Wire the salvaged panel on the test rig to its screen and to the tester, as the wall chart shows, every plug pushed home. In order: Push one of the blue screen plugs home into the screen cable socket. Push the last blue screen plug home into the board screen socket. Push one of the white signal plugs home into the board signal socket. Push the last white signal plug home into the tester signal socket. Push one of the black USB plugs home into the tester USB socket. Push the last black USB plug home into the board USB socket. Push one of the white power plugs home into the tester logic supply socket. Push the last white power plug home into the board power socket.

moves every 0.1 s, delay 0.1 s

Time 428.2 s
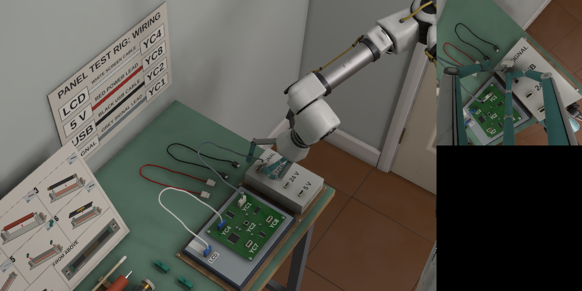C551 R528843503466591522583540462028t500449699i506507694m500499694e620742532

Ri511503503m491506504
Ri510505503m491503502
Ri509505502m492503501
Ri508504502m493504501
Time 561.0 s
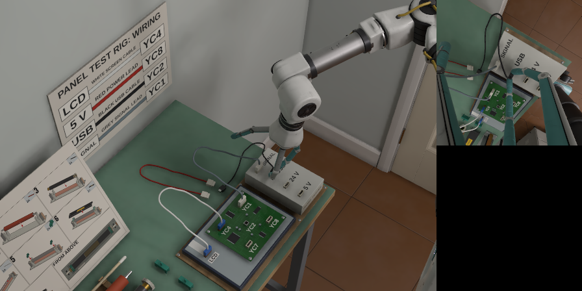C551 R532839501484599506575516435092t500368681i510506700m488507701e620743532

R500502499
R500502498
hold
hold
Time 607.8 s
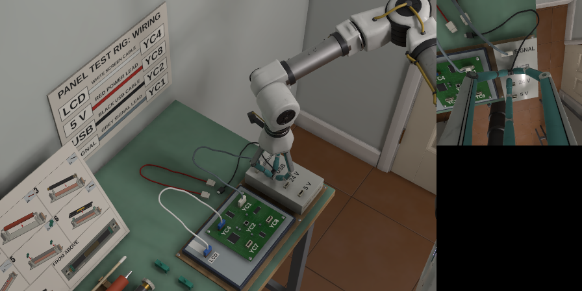C551 R532841498504599510597494522014t500490699i513508701m487508699e605740530

hold
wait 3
R500500498
R500499498
hold
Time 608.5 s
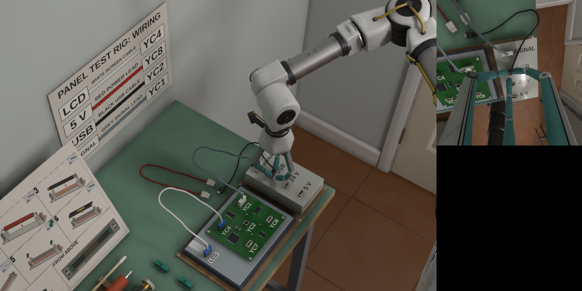C551 R532841498504599510597494522014t500490699i513508701m487508699e605740530

R500498499
hold
hold
hold
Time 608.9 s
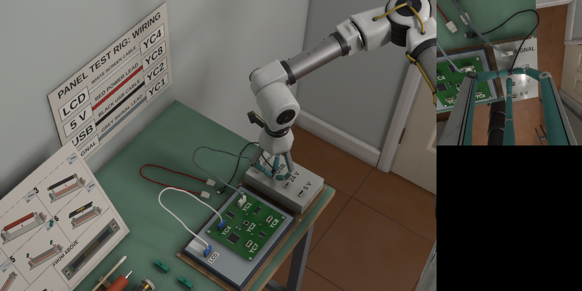C551 R532840498504599509597494522014t500490699i513508701m487508699e605740530

Rt500494500i504502500m504498500
Rt500495499i505503500
Ri507504500
Rt500497500i503502500
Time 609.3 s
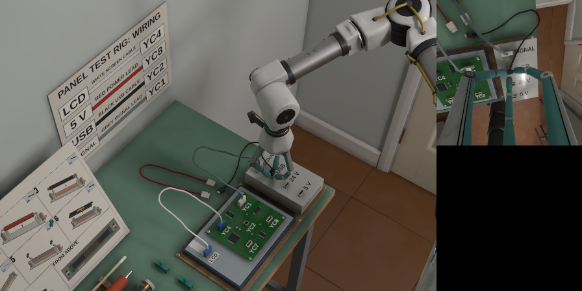C551 R532840498504599509597494522018t500485698i518510701m490506699e605740530

Rt500499501i500500499
Ri498499499
Ri498499499
hold
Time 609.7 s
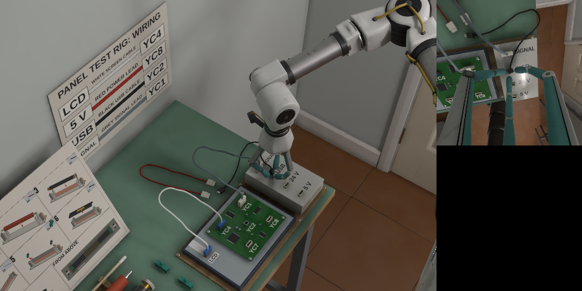C551 R532840498504599509597494522019t500484699i518510700m490506699e605740530

hold
Rt500493500i502501499m498501500
hold
Ri502501500
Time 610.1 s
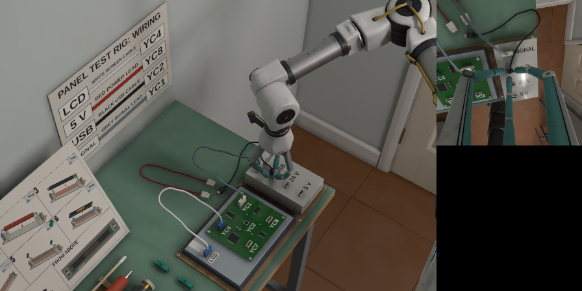C551 R532840498504599509597494522024t500479699i518511699m489506699e605740530

hold
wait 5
R500499499498498498500
R500498500495497496500
R499498501492494493500
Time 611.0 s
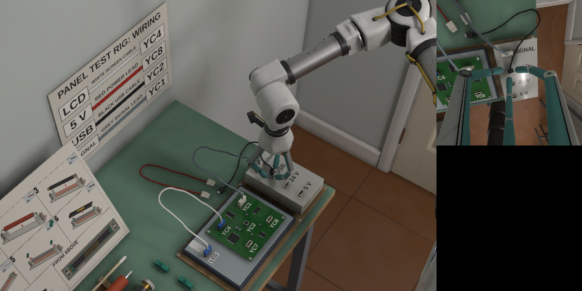C551 R532840498505600508597493523026t500477699i519511700m488507699e604741530

R498498503489493491500
R497498504486491490500e491506498
R497498504484490489500e489510498
R496498504484489488500e484512497
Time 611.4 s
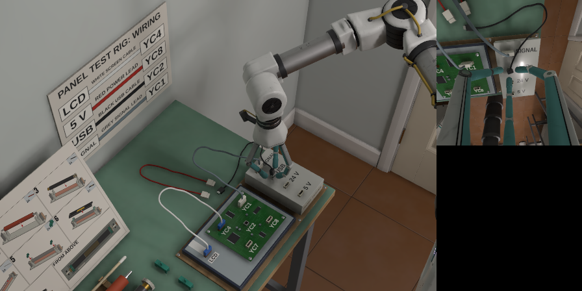C551 R532840499516599495594487533026t500477699i519511700m488507699e602742529

R496499504484489487500e480513494
R496500504484489487500
R496500504484489487500
R496499503484489488500
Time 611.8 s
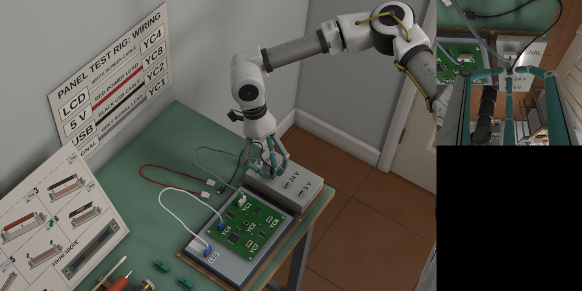C551 R532840500530593480587481546026t500477699i519511700m488507699e595747527

R497499503485490489500
R498499502487491491500
R498500501490493493500
R499499500493495495500
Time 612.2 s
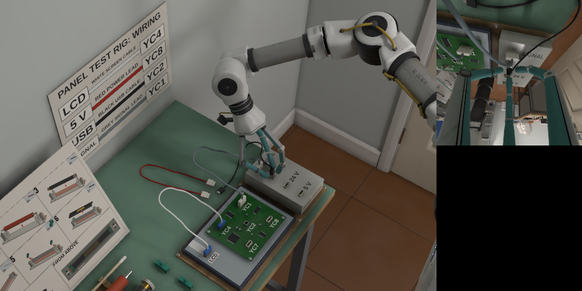C551 R532839501542586470579481558026t500477699i519511700m488507699e587751525

R499500499
R500499500498498498500
hold
hold
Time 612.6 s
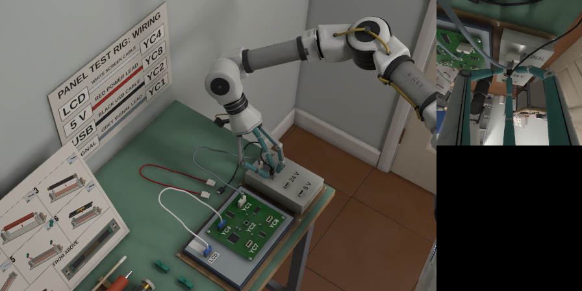C551 R532839501546583468577481561026t500477699i519511700m488507699e585753523

R501499498
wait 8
R500498499
R500497499501498500500
R500497499501497499500
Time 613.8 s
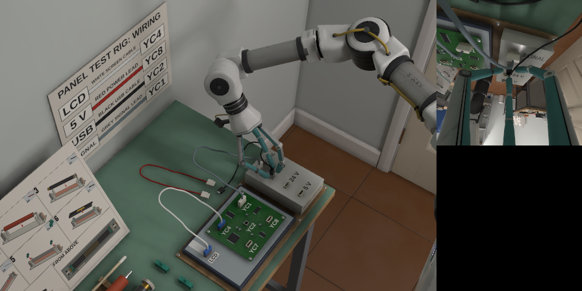C551 R532839501546583468577481561026t500477699i519511700m488507699e584753523

R500497498501496499500
hold
hold
hold
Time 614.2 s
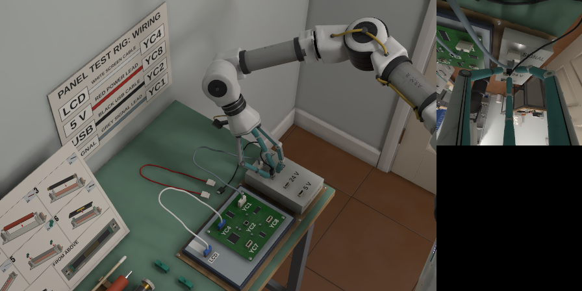C551 R532839501548583471574480564026t500477699i519511700m488507699e583752523

Rt500504501i495497500
hold
Rt500504501i495497500
Rt500506500i494497500
Rt500507500i495497500
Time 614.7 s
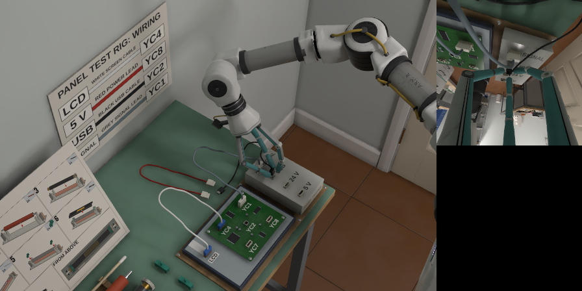C551 R532839501548583471574480564019t500482700i514508700m488507699e583752523

Rt500506499
Rt500506499i497497499
Rt500508498i495495498
Rt500509498i493493497
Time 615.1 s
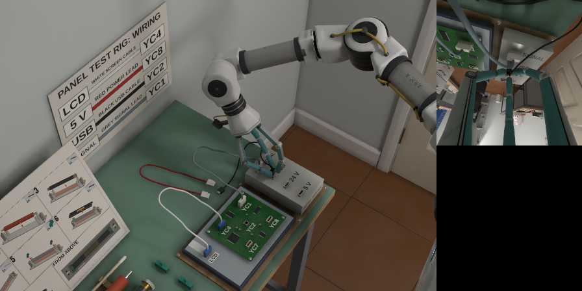C551 R532839501548583471574480564014t500487700i512508700m488507699e583752523

Rt500509498i493491497
Rt500508497i493489496
Ri494488496
hold
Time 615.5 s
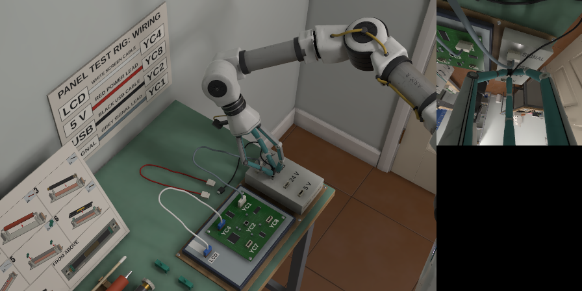C551 R532839501548583471574480564013t500490700i511509700m488507699e583752523

hold
R501498498502502501500
R501497497504504503500
R502496497506507506500
